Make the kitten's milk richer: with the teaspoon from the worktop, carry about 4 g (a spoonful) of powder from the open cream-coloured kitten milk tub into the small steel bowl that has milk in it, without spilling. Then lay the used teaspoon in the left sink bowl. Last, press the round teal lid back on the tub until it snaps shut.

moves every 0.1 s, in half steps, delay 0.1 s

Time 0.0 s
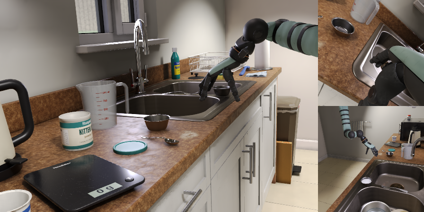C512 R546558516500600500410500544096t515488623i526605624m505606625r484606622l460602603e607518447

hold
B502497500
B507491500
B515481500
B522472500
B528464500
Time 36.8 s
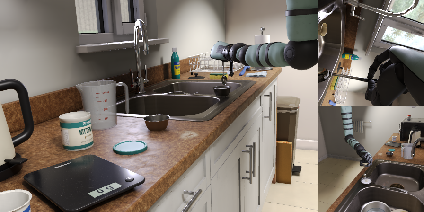C512 R568535622538527588416469545000t515536608i521553610m505544567r488541559l473538554e601523487

hold
hold
hold
hold
hold
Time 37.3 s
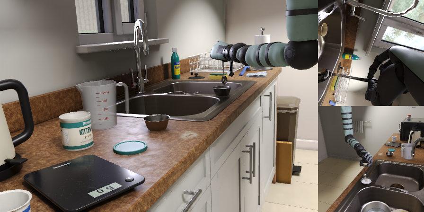C512 R568535622538528588416469545000t515536608i521553610m505544567r488541559l473538554e601523487

hold
R494486497493500501500
R487474495487500504500
R479482492477500508500
R472500488469500511500t502504499
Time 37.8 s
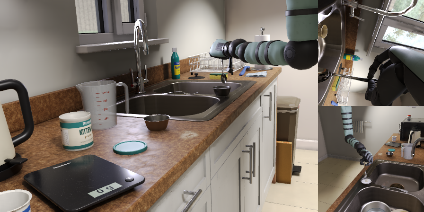C512 R567533622537532587417471547000t515536608i521553610m505544567r488541559l473538554e601523488

R468512487466500513500
R464520485466502513500
R462528484466502513500
R459532481467502515500
R457536481468502519500
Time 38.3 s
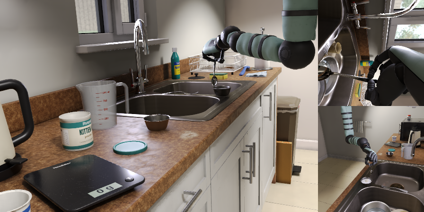C512 R557538617532561572420477555000t515536608i521553610m505544567r488541559l473538554e598523493

R454540481470502521500
R452544479470502521500
R451548475471502522500
R451550475473500523500
R448552475471500525500
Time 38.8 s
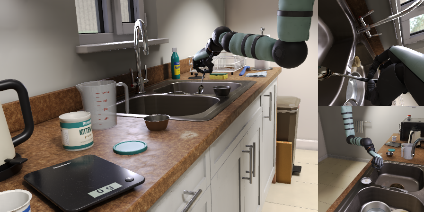C512 R544550610520584551426479563000t515536608i521553610m505544567r488541559l473538554e595523497

R451556475470500523500
R453558473471498522500
R454558475470496521500
R454560475468498519500
R457564478467498518500
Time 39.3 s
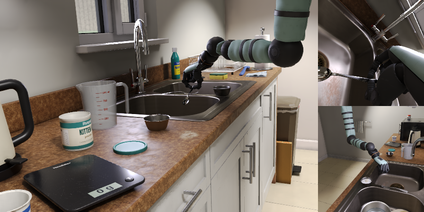C512 R530566602500597525429482568000t515536608i521553610m505544567r488541559l473538554e593522502

R459570478466496513500t501504499i499494496
R465578481467498509500
R468588481470498506500
R476596487476498504500
R486596494486500503500
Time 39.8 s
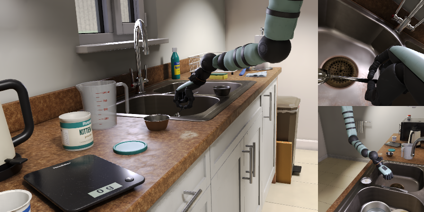C512 R519587595490599495429496570000t515535609i521552610m505544567r488541559l473538554e588520514

R496582496493500501500
R500562497t502507497m500500498r500501498l500501499
R501532501
R500510500
Rm500500497r500501498l500501498
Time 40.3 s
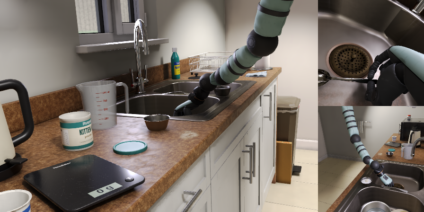C512 R517606594488599488429500570000t514535609i521552609m505544566r488542558l473539553e583515524

R500500500
hold
R500504500
R500508500
R500510500
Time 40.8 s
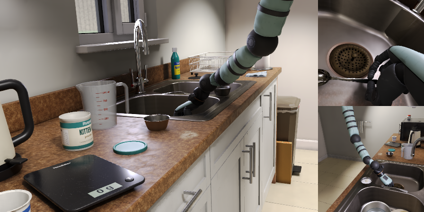C512 R517607594489599488429500570000t514535609i521552609m505544563r488543556l472540551e583515524

R500510500
R499510501
R500510500
R500510500
R500510500
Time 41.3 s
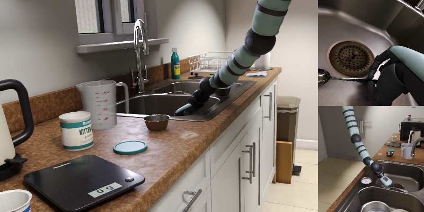C512 R517610594489599488429500570000t514535609i521552609m505544563r488543556l472540551e582514527

R500510500
R500512500t503507496m500501500
R500510500
R501500499t503505497i500497498m500500501r500499501
Rm500499502r500499502l500499501
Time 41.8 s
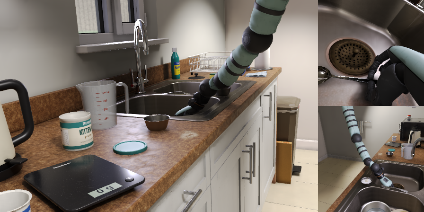C512 R517612594488599488429500570000t515535608i521551609m505545563r488543556l472540551e580513529

hold
hold
Rm500500502r500500501l500500501
hold
Rt502504498i500498499m500500501
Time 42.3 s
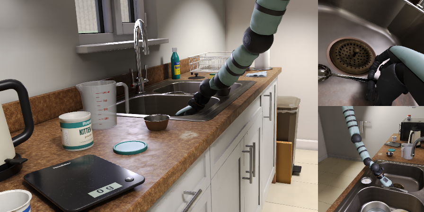C512 R517612594489599488429500570000t515535609i521552609m505544565r488542558l472539552e581513528

R500498500t501501500i500499500m500500499
Rt500499500i500501500r500500499l500500499
R500498500
R500492500t500498500i500502500
R500468500
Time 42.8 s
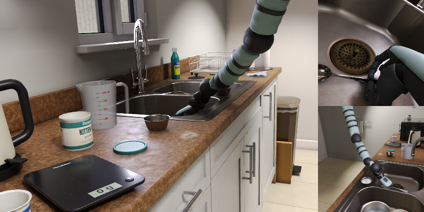C512 R517611594489599488429500570000t515534609i521552609m505544565r488542558l472539552e581513528

R500442500t500496500i500504500
R500418500t500494500i501509500m500499503r500499503l500499503
R499402499t500491500i501512500m500500506r500499505l500499505
R496398490500498500500t500490500i501513501m500500506r500499505l500498505
R493400479500494500500t500490500i501512500m500500506r500499505l500499504
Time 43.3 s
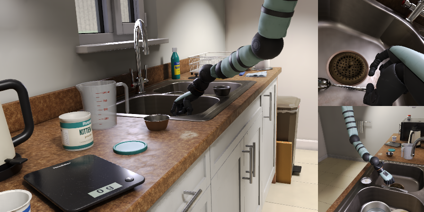C512 R517594594489599488429500570009t515528609i522561609m505543567r488541560l473538554e586518518

R487410460501490499500t500489502i501512501r500499504l500499503
R480422442503486500500t500489506i501511504m500500503l500500502
R475440422501482501500t500488510i500509507
R475454413503480500500t500488513i501511512
R475466405503478500500t500488510i500510512
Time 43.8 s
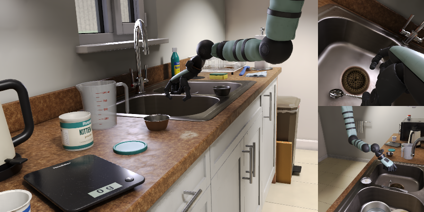C512 R513571581490599489422499563034t515512615i524579614m505544574r489540566l473537559e590521509

R477474400503476500500t501491505i501511508
R480478401504474502500t501490502i501508504
R480482398504474502500t500490500i501511501
R483484398503472503500t500490499i501509500
R483486398503472503500t500494498i501508498
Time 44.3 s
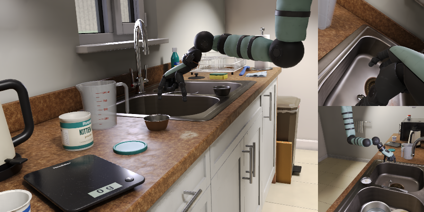C512 R507563554492599492410496543061t515494625i525596626m505544574r489540566l473537559e594523498

R483488398504472502500
R484490396503470500500i500503499
R485492398501468501500
R483492398503468503500
R481494396503468503500
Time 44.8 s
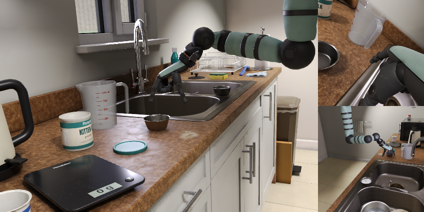C512 R503560526493600494402494517071t515488623i526605624m505544574r489540566l473537559e599523491

R480494398503468500500
R477494400503468500500
R473496402503468500500
R471498400503470500500
R466498400501472499500
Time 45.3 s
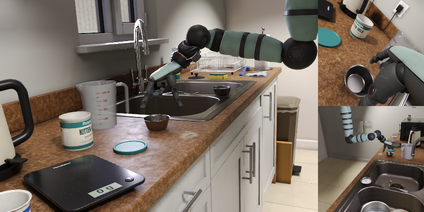C512 R497558498494600496401493486071t515488623i526605624m505544574r489540566l473537559e599523491

R461498401501472499500
R458500404501472499500
R457504406503474497500
R453508407504478496500
R453516410504480496500
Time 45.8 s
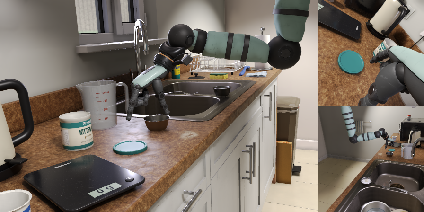C512 R487558471497600498408496461071t515488623i526605624m505544574r489540566l473537559e587523492

R455524418502482496500
R470534446500488497500
R486538474500494500500
R499528493
hold
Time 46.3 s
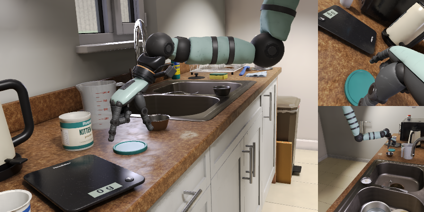C512 R477565453501600500415500448071t515488623i526605624m505544574r489540566l473537559e575520488

hold
hold
hold
hold
hold
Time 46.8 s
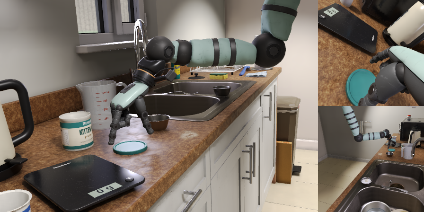C512 R477567453500600500414500448071t515488623i526605624m505544574r489540566l473537559e576520488

Rm500500507r500499502
Rm500508528r501497517l501498509
Ri500501500m500535546r499517545l500504532
Rm500559542r497549554l494532548
Rm500554524r495566538l487564535
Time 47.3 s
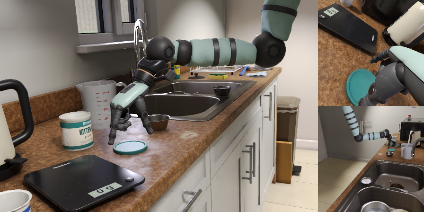C512 R477567453500600500414500448074t515488623i526605624m505550602r489537585l474535570e576520488

Rm500529505r496546514l488558514
Rm500512500r498521500l493533497
Rr499510498l497512495
R500502500m500504500
R500506500t500499500
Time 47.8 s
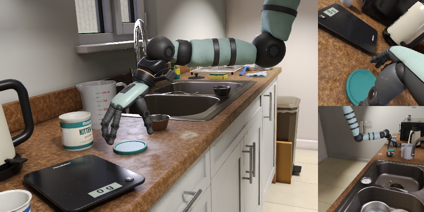C512 R477567453500600500414500448096t515489623i526606624m505605626r484601623l461598605e576520488

R500510500
R501510499
R501510499
R501510499
R500510500
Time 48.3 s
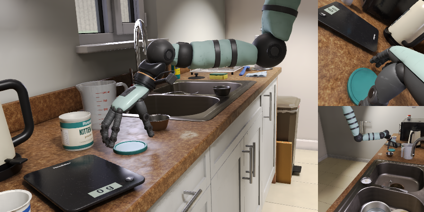C512 R477569453500600500414500448096t515488623i526606624m505606625r484606622l460602603e577521488

R500512500
R500512500
R500510500
R500510500
R500512500
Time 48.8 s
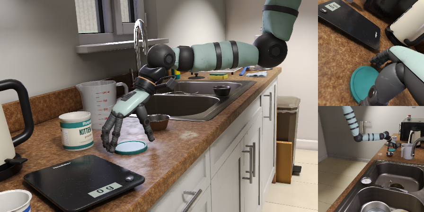C512 R477572453500600500414500448096t515488623i526606624m505606625r484606622l460602603e577521488

R500512500
R500500500
hold
hold
hold
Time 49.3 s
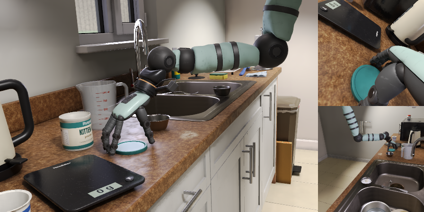C512 R477573453500600500414500448096t515488623i526606624m505606625r484606622l460602603e578521488

hold
hold
hold
Rt500504501i500496501m500496500r500496500l501497501
Rt500505501i500495501m500495500r500495500l501497502
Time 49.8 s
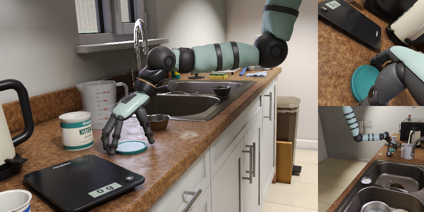C512 R477573453500600500414500448096t515488623i526606624m505606625r484606622l460602603e577521488

Rt500504501m500495500
Rt500505500i499495500m500495500r500495500
Rt500506500i499495500m500495500r500495500l500499501
Rt500506500i500495500m500495500r500495500l500498501
Rt500501500i500495500m500499500r500495500l501497501
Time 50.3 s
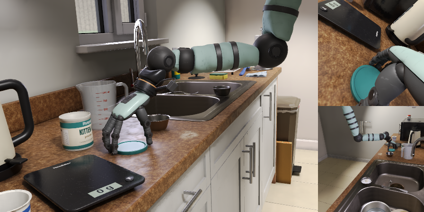C512 R477573453500600500414500448088t515495624i525598625m505600625r485598622l461599605e577521488

Rt500507501i500497500m500498500r500495500l501495502
Rt500515502i500494501m500496501l501495502
Rt501524502i499491502m500494501
Rt500524501i499490501m500493500r500497500
R500500500i499488501m500492500r500496500
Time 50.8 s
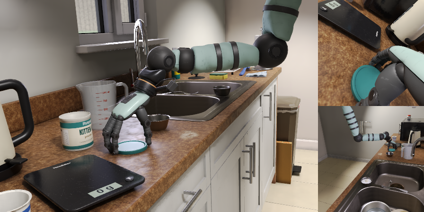C512 R477573453500600500414500448084t515498624i525596625m505599625r485594621l463590609e577521488

hold
Rr500495501
hold
hold
R500480500
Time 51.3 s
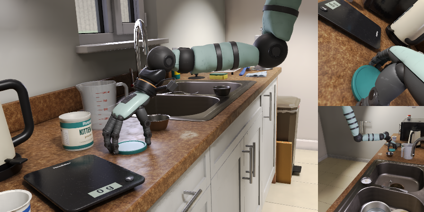C512 R477573453500600500414500448083t515499625i525595625m505599625r485594622l463590609e577521488

R499456501t501521500r500496500
R494436503498504507500
R491428505495510513500
R489442505494518517500
R480458511492524521500
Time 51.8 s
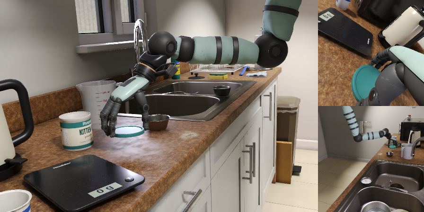C512 R476560453495600498413495451083t515498624i525595625m505599625r485594622l463590609e578521488

R478470512492526521500
R471472513494528520500
R466476513493530515500
R463478513494534511500
R459478515494534506500
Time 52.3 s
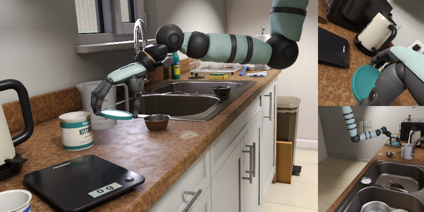C512 R468551456477597495406476476084t515498624i525595625m505599625r485594622l463590609e584522487

R454478513496534501500t502522501
R447482514497536497500
R446482510499534493500
R443482510500534492500
R442484509500534489500
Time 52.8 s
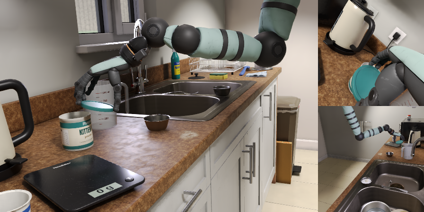C512 R455545461476597498403476508083t516498624i525595625m505599625r485594622l463590609e571518480

R443488507502530487500
R447492509503526489500
R462504506503520492500
R476512504503512494500
R490512504502506496500
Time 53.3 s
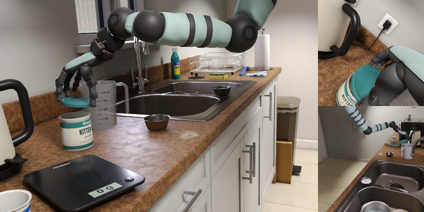C512 R442543463485599504407485533083t516498624i525595625m505599625r485594622l463590609e550506469

hold
R500500500
hold
hold
R499510499
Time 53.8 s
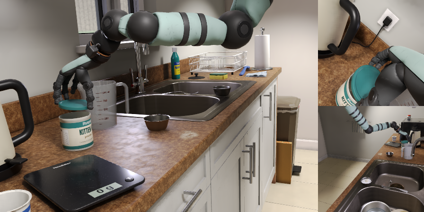C512 R440545463487599505408486536083t516498624i525595625m505599625r485594622l463590609e548505468

R499522496
R500526497
R499522499
R497514503
R493506504
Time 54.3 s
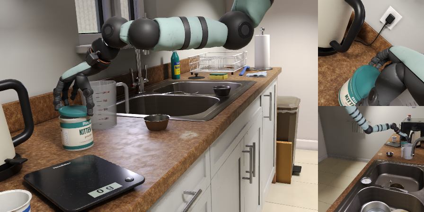C512 R440549463487599505408486536083t516498624i525595625m505599625r485594622l463590609e548505468

R490502504
R491500503499500499500
R493502501497500491500t500521500i500489501l500501500
R491504503495500486500
R491504503493500484500
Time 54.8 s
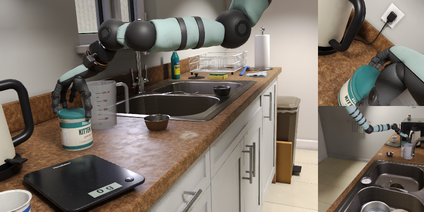C512 R438551464490599504407489536083t516498624i525595625m505599625r485594622l463590609e546504469

R497506503495500486500
R500502500497500491500
hold
R500500500
hold
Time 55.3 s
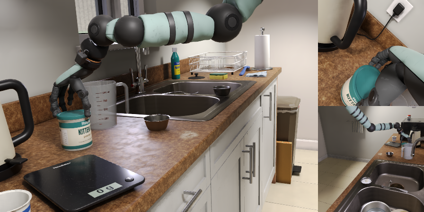C512 R438552464500600501407500536084t515498624i525595625m505599625r485594622l463591608e541500469

hold
hold
Rt501516501i500492501m500494500r500497500
R500502500t500505500i500497500m500498500r500499500
Rt500499500i500501500m500501500r500501500
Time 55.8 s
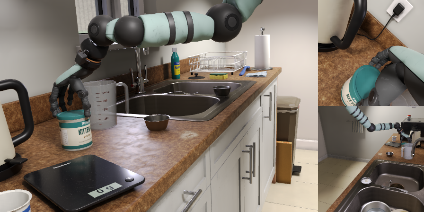C512 R438552464500600501407500536084t515498624i525595625m505599625r485594622l463591608e541500469

R500498500l500501500
R501492501i500501500m500501500r500501500l500501499
R501486501t500500501i500501500m500501500r500501500l500502499
R500484500t500498500i500503500m500503500r500503500l499504499
R500484500t500497500i500504500m500504500r500504500
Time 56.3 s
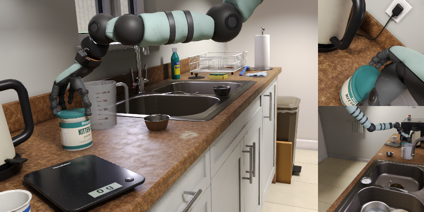C512 R438550464500600501407500536088t515496624i525597625m505601625r485595622l463590609e541500469

R500490500t500497500i500502500m500503500r500504500l499505498
Rm500500501r500503500l499504498
Rm500498500l499504498
Rm500497500
Rt500502500i500497500m500499499r500498500
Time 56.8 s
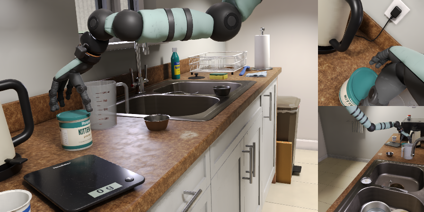C512 R438548464500600501407500536094t515492624i525600625m505603626r484600622l461597606e540499468

R500498500t500506500i499494500m500497500r501494500l500498501
R500496500t500509500i499491500m500494500r501491500l501495502
Rt500511500i499490500m500491500r501490500
Rt500511500i499490500m500489500r501489500l501495502
Rt500511500i499489500m500489500r501489500l501494503
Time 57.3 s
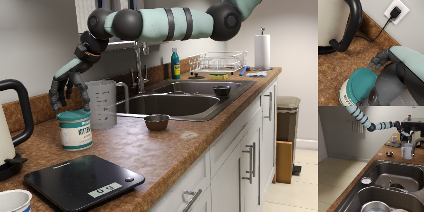C512 R438548464500600501407500536077t515501624i525591625m505596625r485592622l462594607e540499468

R500502500t500505500i499495500m500489500r500495500l502492502
Rt500504500i500495500m500490500r500495500l502490502
R500504500t500503500m500495500l501494500
R500504500t500504500m500496500l501495500
R500506500t500502500m500499500
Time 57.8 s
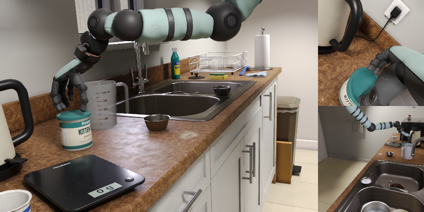C512 R438548464500600501407500536054t515511624i524580625m505581625r486581622l464583610e540499468

R500508500t500509500i500495500m500497500
R500510500t500501500i500499500m500499500
R500512500t500506500i500497500m500498500
R501514501t500498500i500502500m500501500
R504518502t501498500i500503500
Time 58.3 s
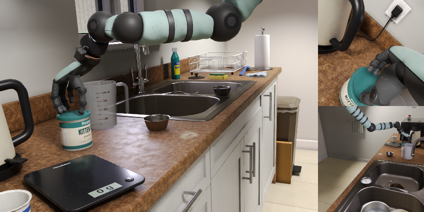C512 R437550464500600500407500536047t514515624i523577625m505578625r486580622l465580609e541499468

R506522500
R508528500i500503500
R508532500i500504500m500502501
R508534500t502498500i500505500m500503501
R511538500i500505501m500503501
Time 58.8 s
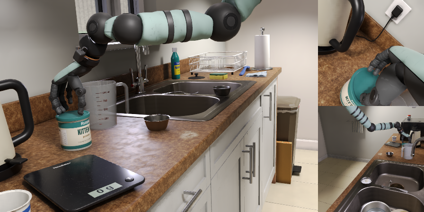C512 R436550464499600500407499536048t514514624i523577625m505578624r486580622l465580609e540499469

R514542500
R506502500500500500500t504501501i500505501m500504502
Rt505502501m500505502
Rt502502501
Rt499502500i500498500m500502501
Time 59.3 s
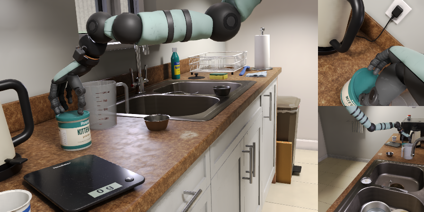C512 R436550464499600500407499536053t516513624i524582626m505580625r486580622l465580609e540499469

Ri500497500
hold
R501494501t499503500i500499500m500499500
R501464501t500508499i500498499m500498499
R499440499t499500500i500499500m500499499
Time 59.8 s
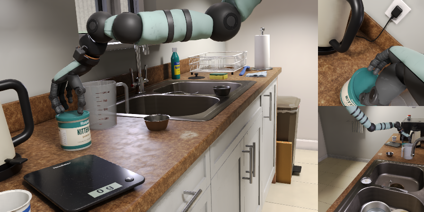C512 R437549464499600500407499536050t515515624i523580626m505580626r486580622l465580609e540499469

R497456497t500498500
hold
hold
hold
R507490496503500506500t500498500i500503500m500502500r500502500l500502500
